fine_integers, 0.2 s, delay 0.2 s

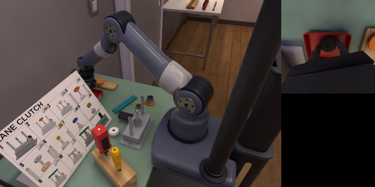R 639 -108 820, 12 4 -99, 31 -95 0, 56. Base. Camera 17 548 1533, 32 -70 -64, -92 -39 -3
63887,-10763,82038,-30742,-4847,-1960,5576,0,0,0

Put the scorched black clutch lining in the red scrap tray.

63922,-10731,81727,-30736,-4852,-1960,4577,-9,-5,0
